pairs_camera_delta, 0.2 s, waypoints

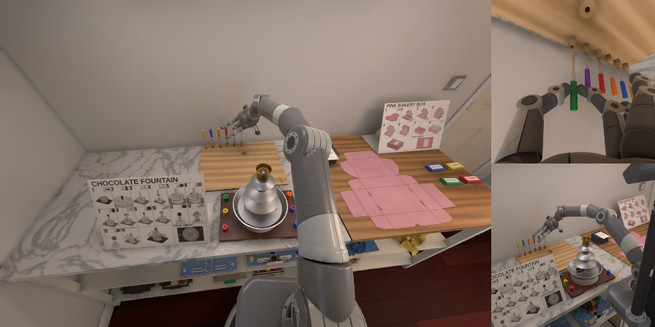R -23 -217 1076, -34 16 93, -85 37 -38, 8, tips 0 -15 175, 30 106 171, 0 16 178, -30 108 171. Base. Camera 782, 0 -70 -71

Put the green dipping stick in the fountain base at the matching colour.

position x=-6 y=+9 z=-37 rotation rx=-6.5 ry=+4.2 rz=+2.1 grip=-8 thumb thumb_x=+0 thumb_y=+8 thumb_z=-3 index index_x=+0 index_y=-8 index_z=+5 middle middle_x=+0 middle_y=-15 middle_z=-6 ring ring_x=+0 ring_y=-1 ring_z=+0
